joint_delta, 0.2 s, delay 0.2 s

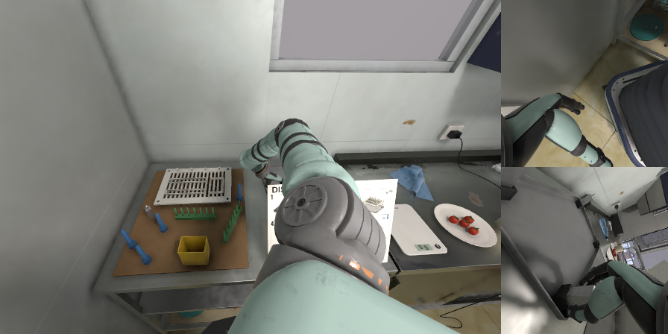R joints 50 73 -104 57 126 -92 154, 239 -625 849, -25 23 -94, -75 -65 4, 36, tips 12 15 105, 18 64 106, 3 64 105. L joints -11 12 -7 46 43 -45 21, 86 275 537, -56 -40 -73, -67 -29 68, 81, tips 13 10 103, 18 -89 104, 3 -90 105. Torso joints 357. Base. Head -59 40. Camera 50 -74 1497, 38 -65 -66, -86 -52 3

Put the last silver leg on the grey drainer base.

R514521498528499489512504t500498500i500502500m500502500 L500500500500500500500500t500500500 E501500
